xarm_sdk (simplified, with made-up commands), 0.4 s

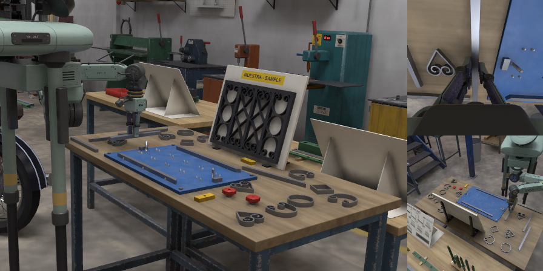R 592 32 905, 0 1 -100, -19 -98 -1, 14. Base. Camera -837 -1444 1359, 77 60 -22, 62 -78 4
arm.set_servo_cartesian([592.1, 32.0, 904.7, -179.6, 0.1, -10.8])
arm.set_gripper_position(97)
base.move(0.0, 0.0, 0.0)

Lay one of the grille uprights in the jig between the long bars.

arm.set_servo_cartesian([563.5, -58.6, 928.9, -179.8, -0.7, -12.6])
arm.set_gripper_position(0)
